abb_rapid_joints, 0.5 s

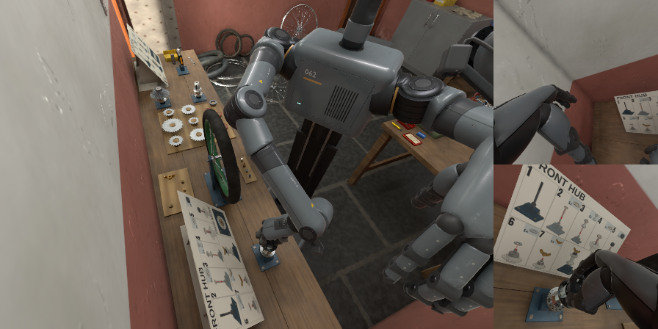R joints 90 6 -104 67 -107 88 -39, 485 65 153, 1 0 -100, 53 -85 0, 18, tips 16 28 124, 25 63 124, 6 62 123, -14 43 56. L joints 78 76 -34 111 82 -99 50, 559 234 641, 0 0 -100, -100 0 0, 96, tips 17 13 122, 29 -106 123, 6 -107 125, -18 -107 121. Torso joints 804. Base. Camera 757 111 892, -53 -32 -79, -56 83 5
T_ROB_R: MoveAbsJ [89.6,6.3,-103.8,66.9,-106.9,88.0,-39.0], vmax, fine, tool0;
T_ROB_R: g_MoveTo 18.0;
T_ROB_R: Set_thumb [16.1,27.8,123.7];
T_ROB_R: Set_index [24.9,62.8,124.5];
T_ROB_R: Set_middle [5.6,61.7,123.2];
T_ROB_R: Set_ring [-13.6,42.8,56.4];
T_ROB_L: MoveAbsJ [78.2,76.1,-34.0,110.9,82.0,-98.7,50.0], vmax, fine, tool0;
T_ROB_L: g_MoveTo 96.0;
T_ROB_L: Set_thumb [16.9,12.7,121.9];
T_ROB_L: Set_index [29.1,-106.0,123.5];
T_ROB_L: Set_middle [5.6,-106.9,124.6];
T_ROB_L: Set_ring [-18.0,-107.0,121.0];
Set_torso [804.1];
Set_base [0.0,0.0,0.0];

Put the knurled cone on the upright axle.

T_ROB_R: MoveAbsJ [87.4,3.9,-102.5,60.0,-103.6,91.7,-34.5], vmax, fine, tool0;
T_ROB_R: g_MoveTo 3.1;
T_ROB_R: Set_thumb [18.6,44.3,119.2];
T_ROB_R: Set_index [24.2,56.7,122.5];
T_ROB_R: Set_middle [5.6,58.0,122.5];
T_ROB_R: Set_ring [-13.4,42.2,56.9];
T_ROB_L: MoveAbsJ [78.5,75.7,-34.2,110.5,81.8,-98.8,49.9], vmax, fine, tool0;
